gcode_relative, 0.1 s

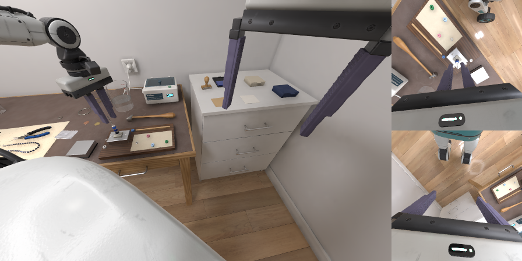R 369 51 309, 0 0 -100, 0 100 0, 128. L 283 541 142, 0 1 -100, -98 -18 0, 24. Camera 139 46 451, 60 40 -69, 55 -83 0

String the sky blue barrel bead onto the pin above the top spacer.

T2 G91 G1 X5.2 Y-0.6 Z9.7 A-0.1 B0.1 C1.2 S24.2
